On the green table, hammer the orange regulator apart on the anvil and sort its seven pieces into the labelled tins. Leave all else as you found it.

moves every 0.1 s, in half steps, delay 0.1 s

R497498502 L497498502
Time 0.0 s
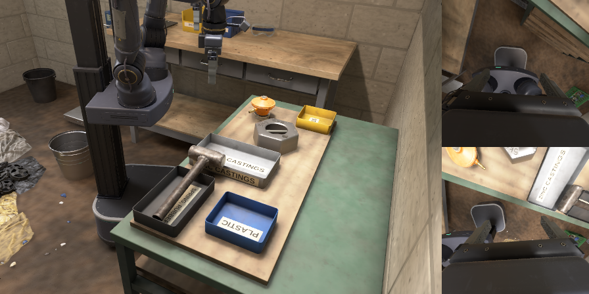C533 R498597498500600500498500400110e427537532 L480585597500600500497500400110e438533663

R498492501 L497494502
R498478501e500482500 L497480502e500482500
R498462504e500464500 L498464501e500464500
R498448504e500452500 L498448501e500452500
R497446502e500454500 L498446504e500456500
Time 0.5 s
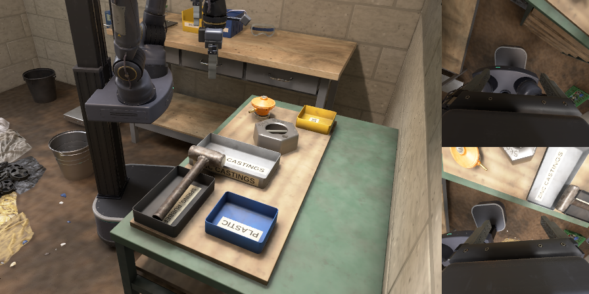C533 R498592498500600500498500400110e427534532 L480580597500600500497500400110e438530663

R498450501e500456500 L498450504e500456500
R498456501e500456500 L498456501e500456500
R498466501e500456500 L498466501e500456500
R497480502e500470500 Le501470502
hold
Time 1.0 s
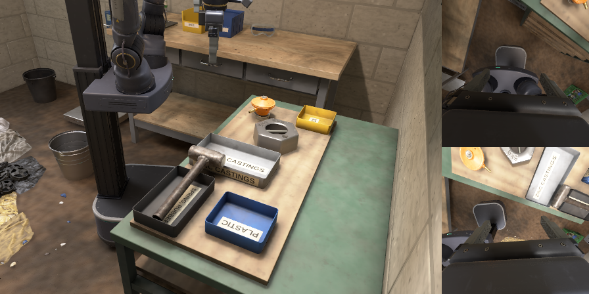C533 R498581498500600500498500400110e427522532 L480569597500600500497500400110e438518662

R498498504 L498500504
hold
hold
hold
B502495495
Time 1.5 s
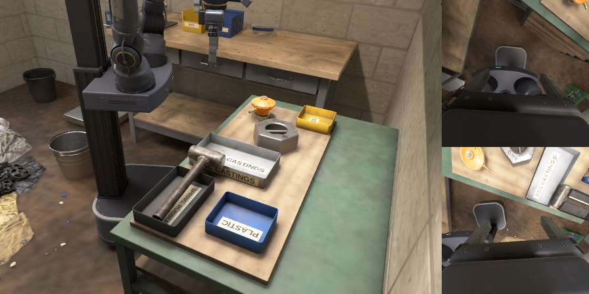C533 R498581498500600500498500400110e427521532 L480569597500600500497500400110e438517663

B506485486
B511472475
B515461465
B518451456
B520443448
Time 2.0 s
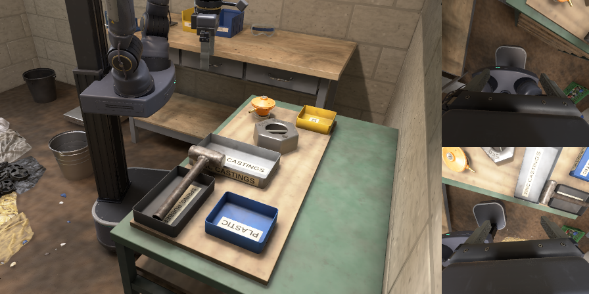C533 R493581479500600500490500401110e426521521 L483569579500600500489500401110e444517651

B521439445
B522435442
B522437443
B521440446
B519445450
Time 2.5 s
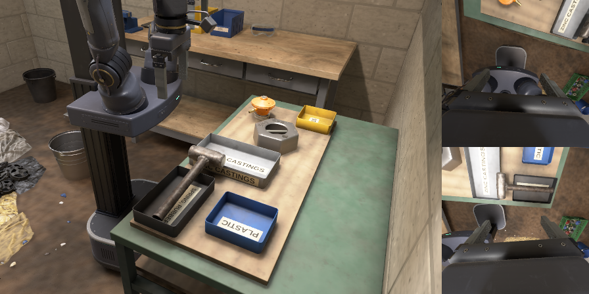C533 R473581431500600500470500404110e416521487 L483569531500600500470500405110e460517611

B517453457
R499496506 B514463466
B510474476
B505487488
hold
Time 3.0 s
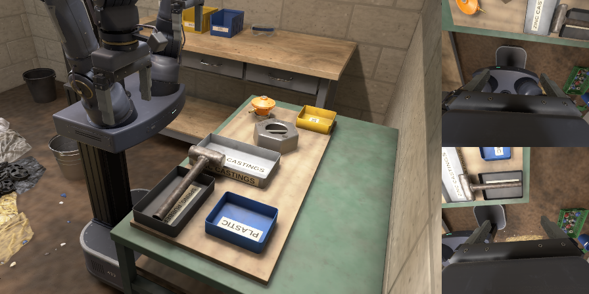C533 R456581403500600500459500409110e405521464 L479569501500600501458500409110e466517580

hold
hold
hold
hold
hold
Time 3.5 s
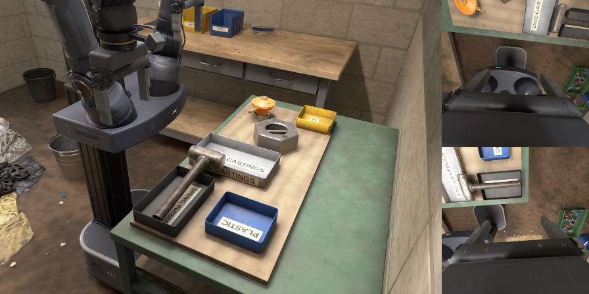C533 R456581403500600500459500409110e405521463 L479569502500600500458500409110e466517579

hold
R502498511510504490460 L505516482499484503460
R508498516522508483460 L511532459497468507460
R511496519531510474460 L514546439497456507460
R513494523534510472500 L515550437496452508500
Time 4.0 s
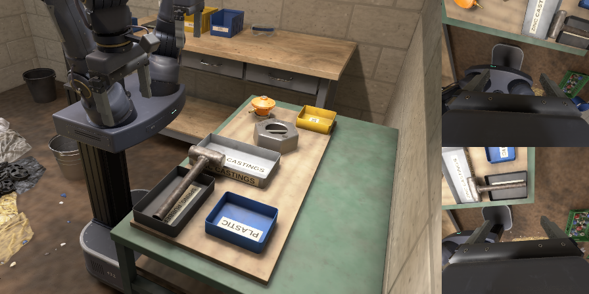C533 R457581405508599510456512411102e405521462 L480573496497600499472499404110e467518575

R511492524537512470461 L515554434496448508500
R513492523537512470500 L517552433496448508500
R514490524537512470500 L516552431497448509500
R513490523537510470500 L515550434494450509460
R513490523537512470500 L517552433494450509460
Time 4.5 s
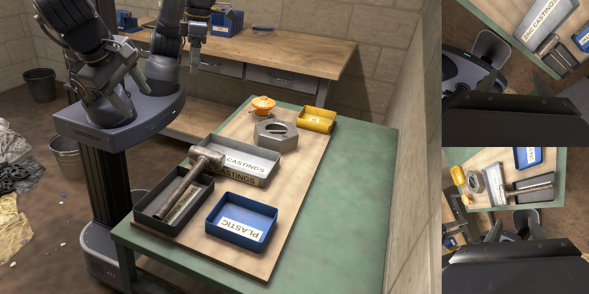C533 R461579410535586538456551426056e407522459 L484587478491599495517496402073e469522559

R512490521537512470500 L519552432494450509500
R513488523537512470500 L519552432497448509500
R512486521537512470500 L519552432496448508500
R512486521537512470500 L519552432496448508500
R511486519537510470500 L517550433494450509500
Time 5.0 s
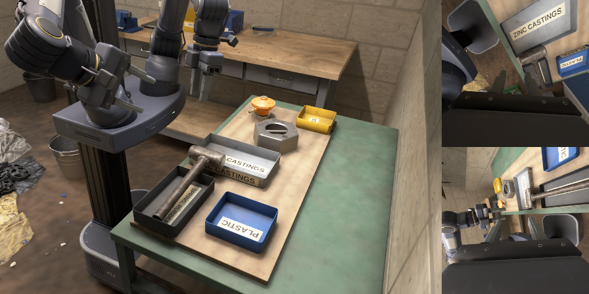C533 R465577415559556557468582453056e408524455 L489601460488598486559496419040e471529543

R510486518536510471500 L517550433494450509500
R510486518536512471500 L518550434496450508500
R508486516537512470500 L515542444497458507500
R507486514536512471500 L512532458496466505500
R506488513529510475500 L509518477497480502500
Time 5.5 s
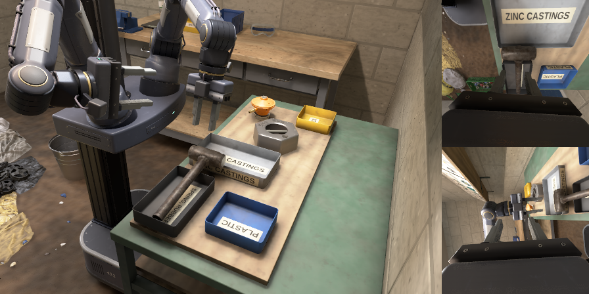C533 R467574419576518563489598485056e409526451 L494613443488597478587500450040e473540529

R505488511524506481500 L503506493498492501500
R503492508514504488500
hold
hold
R498498504
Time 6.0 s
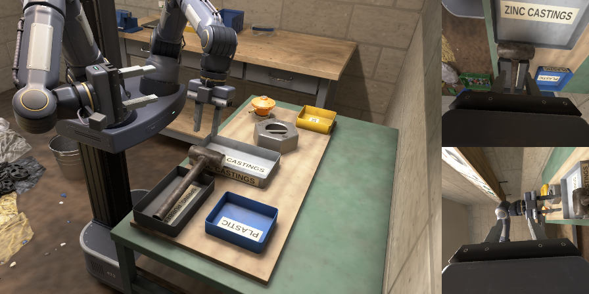C533 R468572420580500560500600500056e410528448 L495615441488597477590500456040e473543526

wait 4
R499498506 L498498504
R497496507 L498496504
hold
hold
R499498503
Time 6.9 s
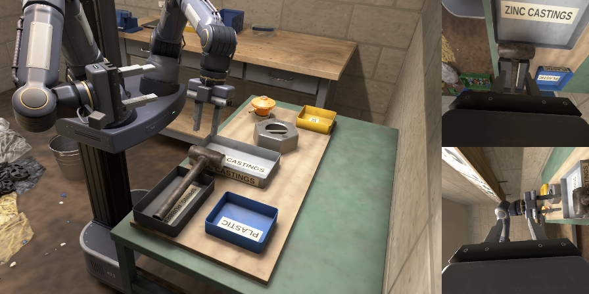C533 R468572420580500560500600500056e409527449 L494615441488597477590500456040e473543527

hold
L498514501
L495540496498498501500
L492564491
L491574487500496500500
L491574487
L492564488
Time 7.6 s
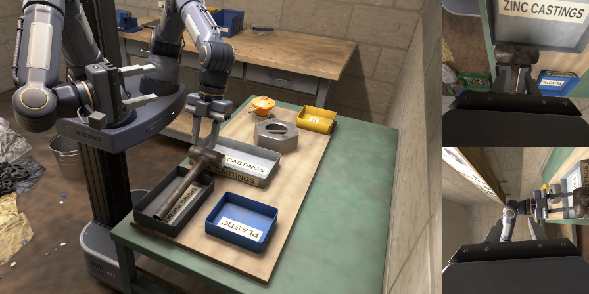C533 R468572420580500560500600500056e409527449 L493626439488596477590501457040e473547523

L493554490
L493548490
L494538492
hold
hold
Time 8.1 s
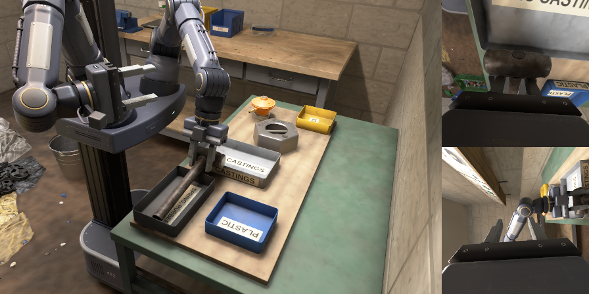C533 R468572420580500560500600500056e409527449 L492641435489597477591500458040e473554518

hold
L498498504497500499460
hold
L499498503500500500500
hold
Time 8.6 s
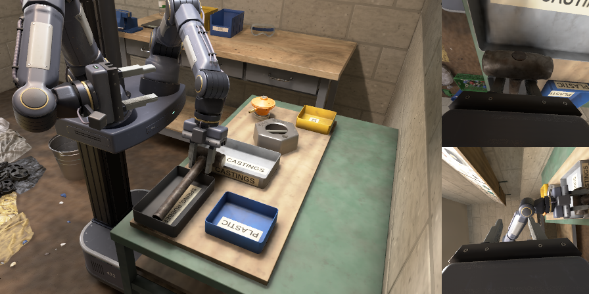C533 R468572420580500560500600500056e409527449 L492641435489596475591500458040e473553518

hold
hold
hold
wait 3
L499464503
L499428503
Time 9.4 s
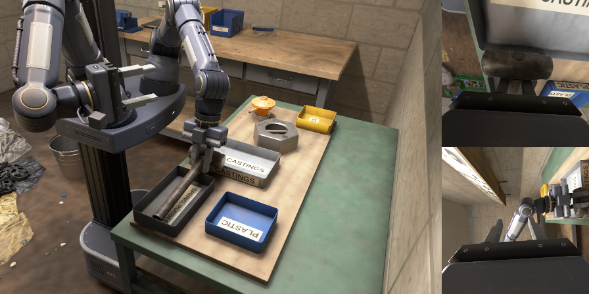C533 R468572420580500560500600500056e409527449 L492641435489597476591500458024e474554518

L506390505496500498500
L514378517494500495500
L533398531486502483500
L545430542479502469500
L555456549474502462500
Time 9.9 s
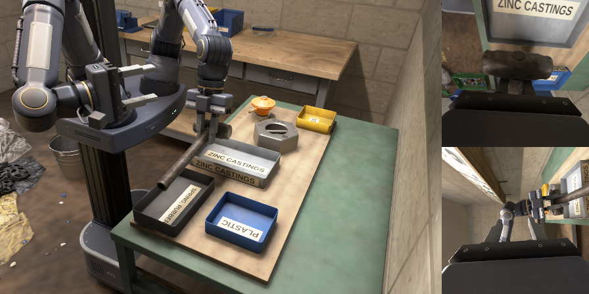C533 R468572420580500560500600500056e409527449 L497619439496595470590490457024e471543526

L559458554473502460500
L564464558473504460500
L565462560472504459500
L562462559473502460500
R502500506 L562460559473502460500
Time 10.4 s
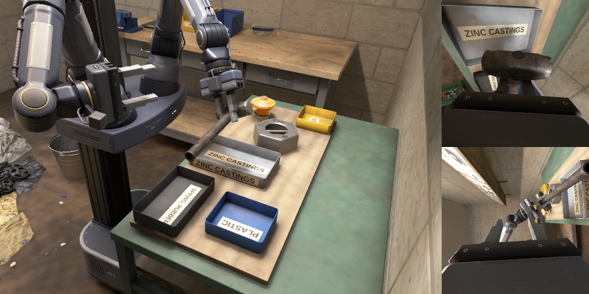C533 R468572420580500560500600500056e409527449 L512612453526581448578450462024e466527544

R516508523 L562460559475502459500
R536516546 L562460559473504460500
R550522563 L562458559474510462500
R557524570500500500500 L562458562474516465500
R562528574 L562456562475518464500e568500568
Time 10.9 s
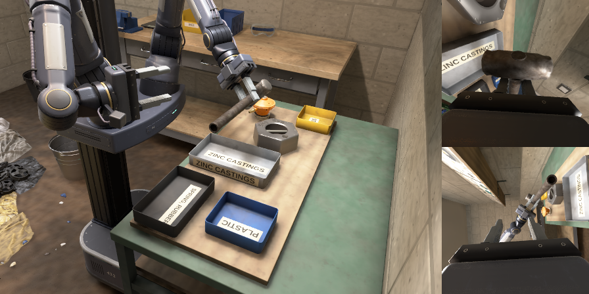C533 R476576429580500560500600500056e409526451 L529603467546554430554420474024e466522557

R562528574 L560456563474520465500e563504564
R558528572 L558454560475520464500e558510553
R559528573 L560454563472520463500e556514547
R561528575 L558454564474518465500e549518537
R558528572 L554456562475518466500
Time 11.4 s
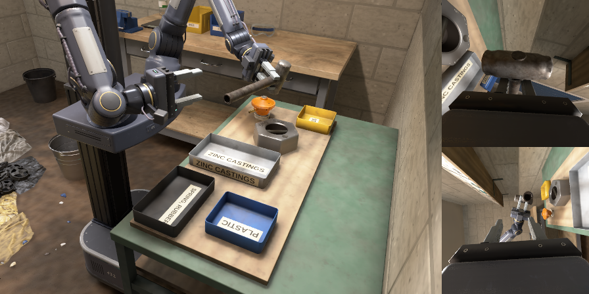C533 R493583448580500561500600500056e412525453 L545594483543522412522403487024e482523573

R548522559 L546460553479516469500
R536518546 L535468541483514475500
R518510526 L517480522490508485500
R505502511 L505486511
L497490502496500498500
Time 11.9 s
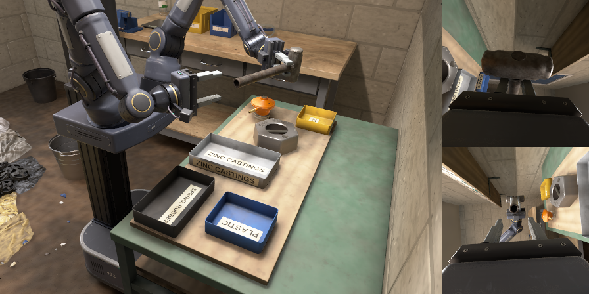C533 R503588459580500560500600500056e417526452 L554588494535502406501400498024e492527578

R498498501
hold
hold
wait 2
R496498501
hold
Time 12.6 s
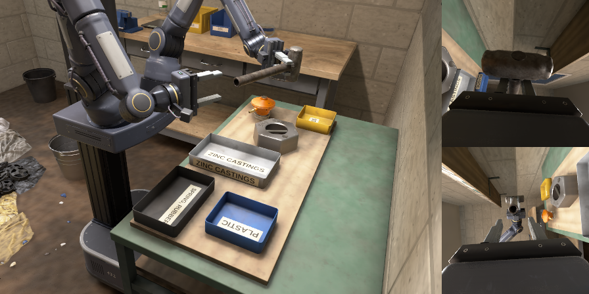C533 R503588459580500560500600500056e417526452 L554588494535501406501400500024e492527578

R496498501
hold
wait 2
R531496513501492502500
R563492525503486501500
R578494536503486501500e560516496
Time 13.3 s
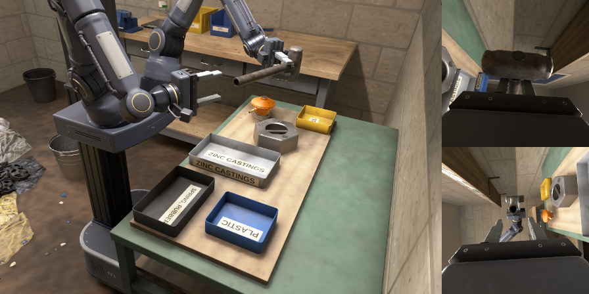C533 R504588460579500562500600500056e419526452 L554588494535501406501400500024e492527578

R571496544501492502500e551512504
R562496552e542508508
R557496556
R552498552
R545498545
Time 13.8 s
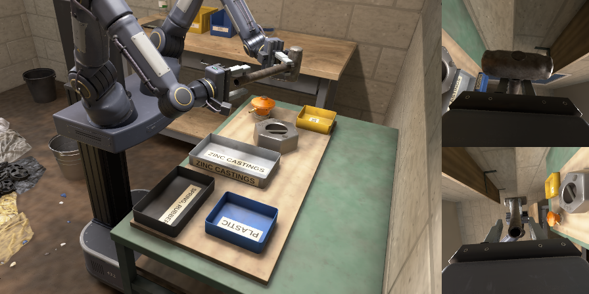C533 R523587471574500567499600501056e430529452 L554588494535501406501400500024e492527578

R528498527
hold
hold
R496498501500500500460
R497498502500500500460
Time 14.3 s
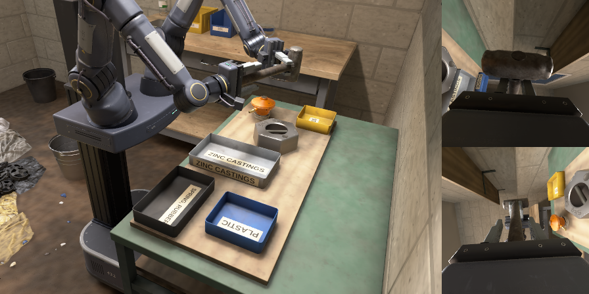C533 R529587477574500567499600501056e434530453 L554588494535501406501400500024e492527578

R497498502500500500460
R498498501499500498460
R498498501499500498461
hold
hold
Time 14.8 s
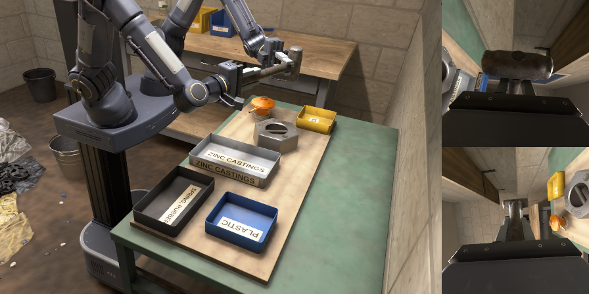C533 R529587477574500567499600501025e434530453 L554588494535501406501400500024e492527578

hold
R497498502502500499500
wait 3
L498496501499500498540
L498496501499500498540
L498496501499500498540
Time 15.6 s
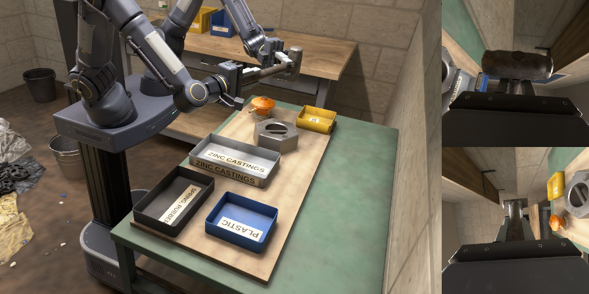C533 R529587477574500567499600501025e434530453 L554588494535501406501400500024e492527578

L497498502500500500540
L497500502500500500527
L498502504
hold
hold
